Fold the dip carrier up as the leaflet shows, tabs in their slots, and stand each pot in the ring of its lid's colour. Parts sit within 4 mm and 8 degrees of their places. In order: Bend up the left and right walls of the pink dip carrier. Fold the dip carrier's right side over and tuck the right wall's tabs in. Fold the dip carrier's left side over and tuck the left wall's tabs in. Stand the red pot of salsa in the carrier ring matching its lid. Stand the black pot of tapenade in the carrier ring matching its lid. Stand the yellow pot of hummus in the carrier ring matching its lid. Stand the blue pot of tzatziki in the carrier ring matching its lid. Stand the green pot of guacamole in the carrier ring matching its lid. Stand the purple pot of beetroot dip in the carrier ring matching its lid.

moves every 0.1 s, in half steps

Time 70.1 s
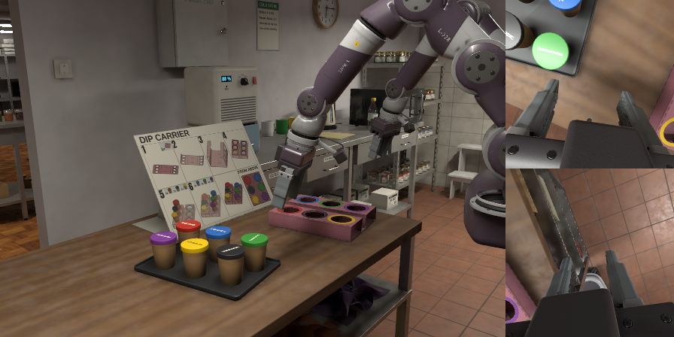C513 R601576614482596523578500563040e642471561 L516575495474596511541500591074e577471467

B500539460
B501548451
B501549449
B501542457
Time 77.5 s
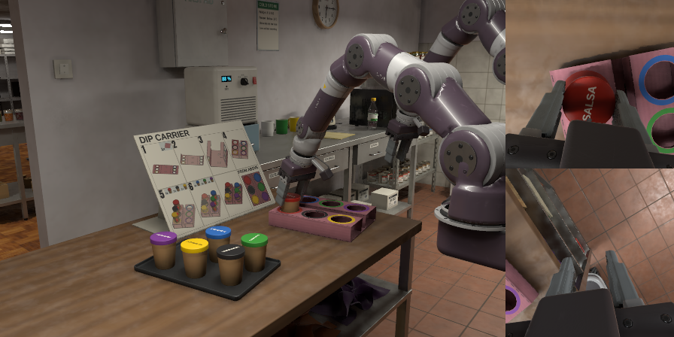C513 R611576601486596526588500547040e642471541 L523596557478593529580500560059e563495494

L501514497
hold
hold
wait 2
L501498497500500500515
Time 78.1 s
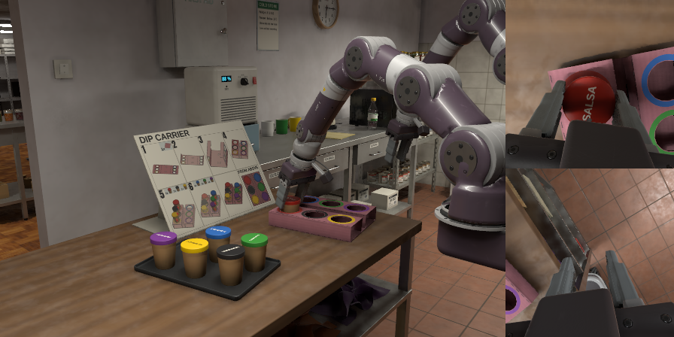C513 R611576600486596526588500547040e642471541 L523597557478593530580500560059e563497495

hold
hold
hold
L501494497
L501472497
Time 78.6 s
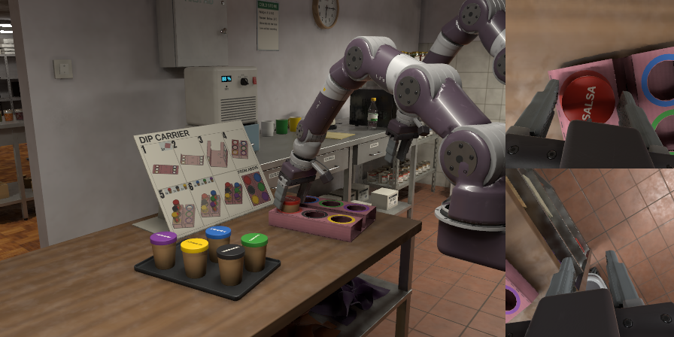C513 R611576600486596526588500547040e642471541 L523597557478593530580500560074e563497494

L500448496
L496430484500496500500
L489428467500490500500
L477452437499478498500
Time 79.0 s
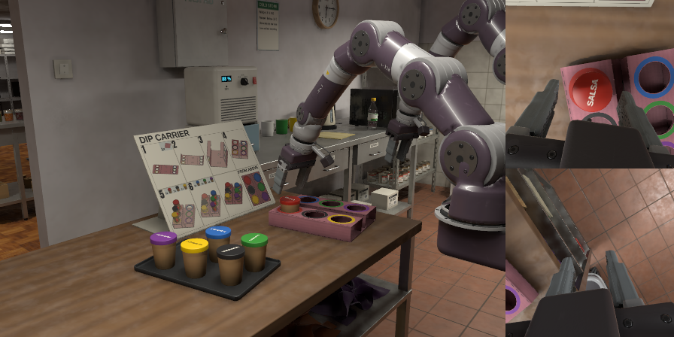C513 R611576601486596526588500547040e642471541 L522584554476593529578500562074e565488489

L465482412499468498500
L460500399499464498500
L458504395499464498500
L459506394498464497500
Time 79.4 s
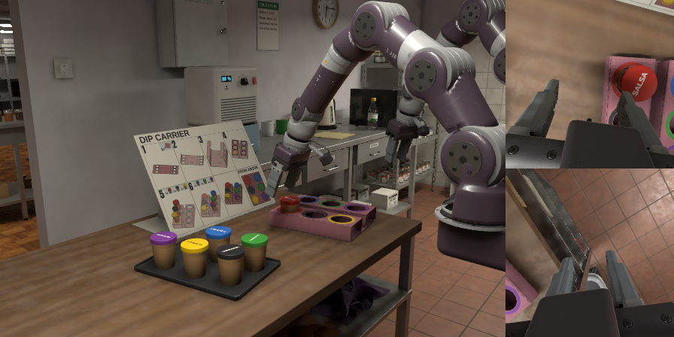C513 R611576600486596526588500547040e642471541 L515582534471593523561499580074e563481480

L458506393496462497500
L459506394497462499500
L459506394497462499500
Re498502501 L459506394499462498500e477488467
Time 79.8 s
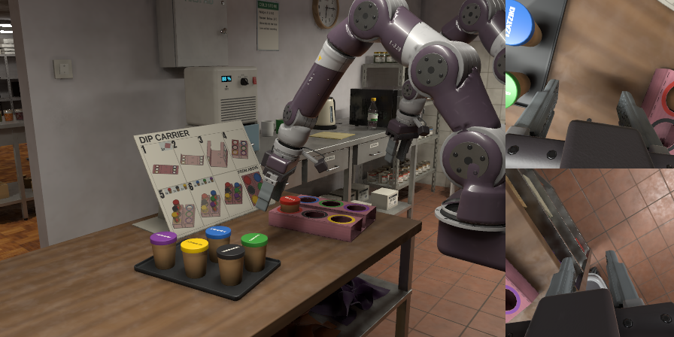C513 R611576600486596526588500547040e642471541 L506583512468594514537499593074e560478471

L459506394499464498500
L460508396497464499500
L461508393497462499500
L462504395497462499500
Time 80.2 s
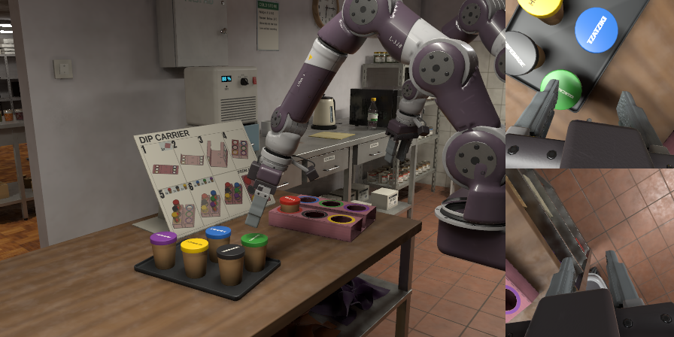C513 R611576600486596526588500547040e642471541 L498585490467594505510499599074e555476463

L463504397499464498500
L464504406499466498500
L469504419497472499500
L483502452498482501500
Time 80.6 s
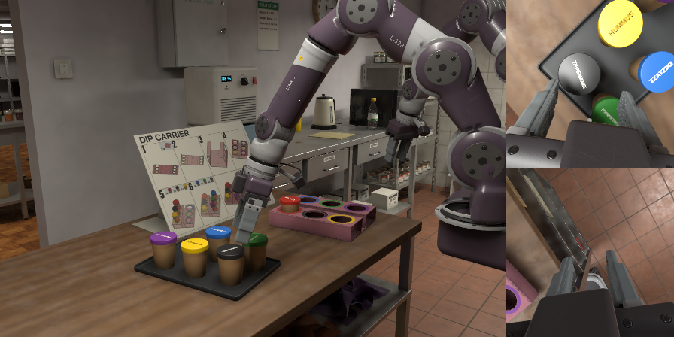C513 R611576600486596526588500547040e642471541 L491586470468595496486499599074e550477455

L495500482
hold
hold
L496510497
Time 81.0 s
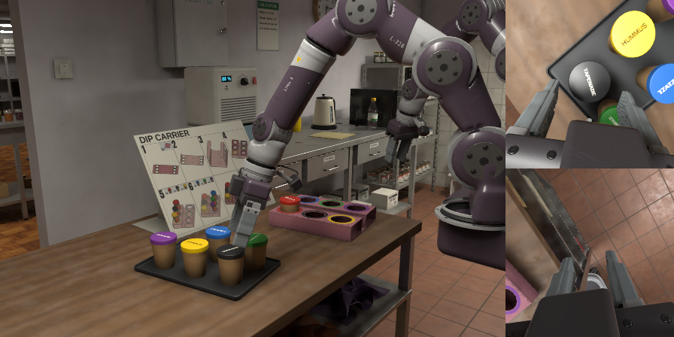C513 R611576600486596526588500547040e642471541 L490587468468595495483499599074e550477454

L489522497
L486528496
L486530496
L487530498
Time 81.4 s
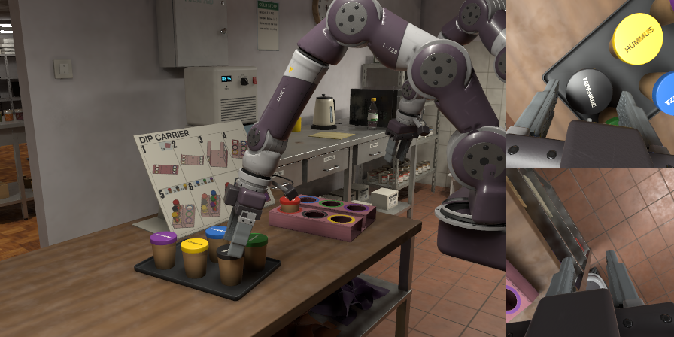C513 R611576600486596526588500547040e642471541 L488593467468595495483500599074e545482455

L492526498
L496516497
L499506498
hold
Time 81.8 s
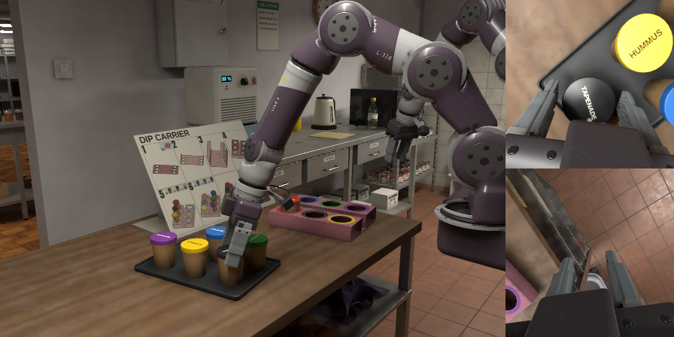C513 R611576600486596526588500547040e642471541 L486597467468595495483500599074e543485456

hold
hold
L502498499500500500481
hold
hold
